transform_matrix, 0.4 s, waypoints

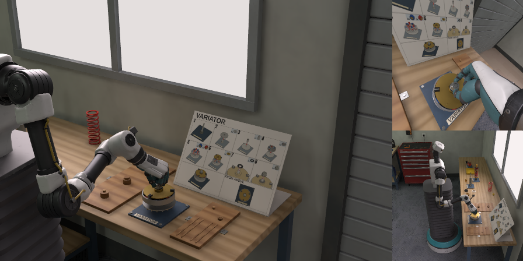R 372 -372 116, 24 11 -96, 42 -91 0, 6, tips 10 32 123, 19 62 126, 7 43 68, -9 40 60, -21 39 55. Base. Camera -1043 -1230 1028, 82 41 -40, 45 -89 0
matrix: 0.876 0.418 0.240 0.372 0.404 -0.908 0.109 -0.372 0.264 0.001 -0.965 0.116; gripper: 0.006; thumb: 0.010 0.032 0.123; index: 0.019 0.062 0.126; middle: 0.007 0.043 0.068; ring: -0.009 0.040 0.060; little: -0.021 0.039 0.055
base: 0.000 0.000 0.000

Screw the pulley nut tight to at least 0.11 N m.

matrix: 0.921 0.279 0.272 0.372 0.269 -0.960 0.076 -0.373 0.282 0.003 -0.959 0.115; gripper: 0.000; thumb: 0.022 0.051 0.117; index: 0.020 0.040 0.117; middle: 0.007 0.044 0.064; ring: -0.010 0.041 0.057; little: -0.021 0.040 0.052
